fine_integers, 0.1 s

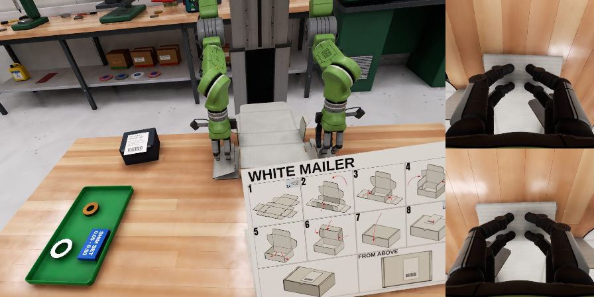R 470 -174 36, 0 0 -100, -100 0 0, 17, tips 18 -17 147, 18 16 146, -18 16 146, -18 -16 146. L 472 167 37, 0 0 -100, 100 0 0, 18, tips 19 17 147, 18 -17 147, -18 -17 146, -18 17 147. Base. Camera 1128 -104 601, -77 -8 -63, -2 99 -10
47025,-17413,3623,-22187,22233,-2,1701,1839,-1656,14659,1842,1644,14633,-1842,1625,14595,-1842,-1619,14606,47167,16728,3695,22189,22215,-2,1766,1877,1669,14660,1842,-1697,14654,-1842,-1658,14646,-1842,1659,14666,0,0,0

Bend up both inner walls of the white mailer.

46991,-17661,5449,-22202,22242,-7,1695,1835,-1628,14697,1842,1700,14648,-1842,1625,14695,-1842,-1719,14706,47218,16918,5522,22202,22218,-5,1771,1876,1615,14678,1842,-1639,14671,-1842,-1731,14695,-1842,1655,14657,15,0,-1
